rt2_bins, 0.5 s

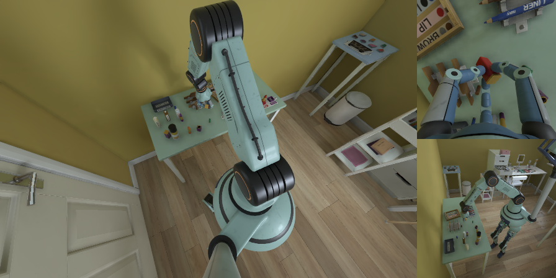R 458 -257 63, -7 -24 -97, -44 88 -19, 18, tips 0 -11 144, 18 8 146, -18 8 146. Base. Camera 18 165 744, 34 -33 -88, -70 -72 0

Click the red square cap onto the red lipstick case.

0 126 132 128 200 141 125 250 128 127 129 128 128 128 129 129 128 128 128 128
